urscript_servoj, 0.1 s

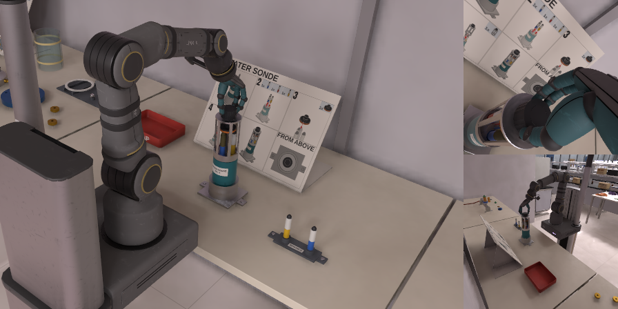R joints -5 -15 -2 121 -12 46 22, 414 4 272, -12 3 -99, 97 -23 -12, 32, tips 12 17 104, 20 61 105, 5 62 105. Torso joints 589. Base. Camera -592 -670 889, 71 46 -53, 58 -81 7
servoj([-0.0849, -0.2693, -0.0410, 2.1114, -0.2088, 0.8039, 0.3843])
rq_move(154)
set_thumb([0.012, 0.017, 0.104])
set_index([0.020, 0.061, 0.105])
set_middle([0.005, 0.062, 0.105])
set_torso([0.589])
set_base([0.000, 0.000, 0.0000])

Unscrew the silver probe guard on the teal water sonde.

servoj([-0.2887, -0.2425, -0.3827, 2.0785, 0.2034, 0.8235, -0.5838])
rq_move(201)
set_thumb([0.013, 0.043, 0.096])
set_index([0.018, 0.048, 0.102])
set_middle([0.005, 0.050, 0.102])
set_base([0.000, 0.000, 0.0002])
